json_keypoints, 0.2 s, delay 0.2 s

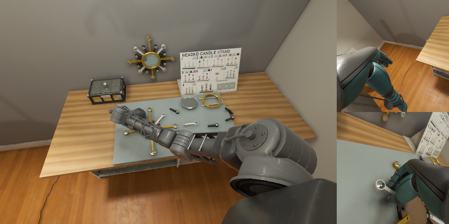R 545 -468 32, -3 -1 -100, -25 -97 2, 17, tips 15 31 125, 24 63 126, 6 62 126, -10 40 66. L 548 119 442, 0 0 -100, -100 0 0, 96, tips 15 12 123, 21 -106 124, 4 -106 125, -13 -107 122. Base. Head -68 54. Camera 188 -68 815, 22 -55 -81, -93 -38 0
{"right": {"points": [548.8, -466.6, 151.7, 549.5, -449.9, 31.5, 540.3, -485.4, 32.1], "thumb": [15.2, 30.8, 124.5], "index": [24.0, 62.6, 125.6], "middle": [6.5, 62.4, 125.8], "ring": [-10.0, 40.1, 65.7]}, "left": {"points": [548.0, 119.1, 562.3, 489.9, 119.1, 442.3, 605.9, 119.1, 442.3], "thumb": [15.0, 12.0, 123.1], "index": [21.1, -105.6, 124.2], "middle": [4.0, -106.2, 125.3], "ring": [-12.6, -106.9, 121.5]}, "base": [0.0, 0.0, 0.000], "head": [-1.184, 0.940]}

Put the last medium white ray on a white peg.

{"right": {"points": [548.0, -466.7, 172.0, 548.6, -450.1, 51.8, 539.5, -485.5, 52.4], "thumb": [15.1, 30.8, 124.4], "middle": [6.5, 62.2, 126.0], "ring": [-10.0, 40.3, 65.4]}, "base": [-0.1, 0.0, 0.000]}
